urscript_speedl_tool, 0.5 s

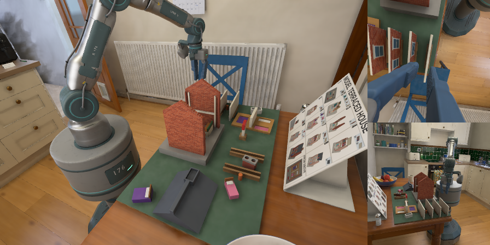R 35 402 981, 0 100 -1, -83 0 56, 24. Base. Camera 1341, -5 57 82, 100 9 0

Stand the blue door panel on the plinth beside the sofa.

speedl(in_tool([-0.009, 0.006, 0.108, 0.01, 0.00, -0.24]), a=5)
rq_move(186)
set_base([0.000, 0.000, 0.000])
